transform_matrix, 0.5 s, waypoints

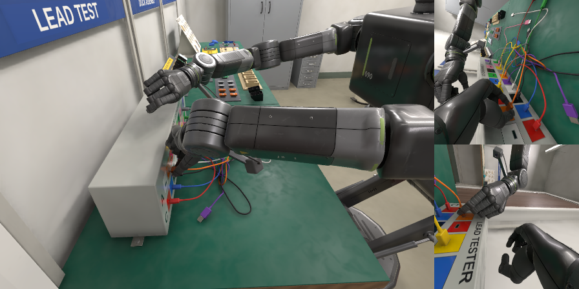R 724 135 199, 82 40 -41, -20 87 45, 6, tips 17 31 106, 18 62 108, 6 43 74, -10 40 66, -21 39 59. L 653 219 96, 55 -9 -83, 14 99 -2, 3, tips 17 -34 124, 16 -58 125, 6 -45 63, -10 -43 56, -22 -42 51. Base. Camera 572 622 431, -2 -83 -56, -100 4 -2
right matrix: -0.538 -0.196 0.820 0.724 0.284 0.874 0.395 0.135 -0.794 0.446 -0.414 0.199; gripper: 0.006; thumb: 0.017 0.031 0.106; index: 0.018 0.062 0.108; middle: 0.006 0.043 0.074; ring: -0.010 0.040 0.066; little: -0.021 0.039 0.059
left matrix: -0.824 0.142 0.548 0.653 0.110 0.990 -0.092 0.219 -0.556 -0.015 -0.831 0.096; gripper: 0.003; thumb: 0.017 -0.034 0.124; index: 0.016 -0.058 0.125; middle: 0.006 -0.045 0.063; ring: -0.010 -0.043 0.056; little: -0.022 -0.042 0.051
base: 0.000 0.000 0.000

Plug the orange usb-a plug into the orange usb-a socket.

right matrix: -0.539 -0.196 0.819 0.725 0.284 0.874 0.395 0.135 -0.793 0.446 -0.415 0.198; thumb: 0.017 0.031 0.107; middle: 0.006 0.043 0.073
left matrix: -0.820 0.141 0.555 0.661 0.108 0.990 -0.092 0.220 -0.562 -0.016 -0.827 0.097; gripper: 0.000; thumb: 0.014 -0.067 0.108; index: 0.022 -0.024 0.106; ring: -0.010 -0.043 0.055
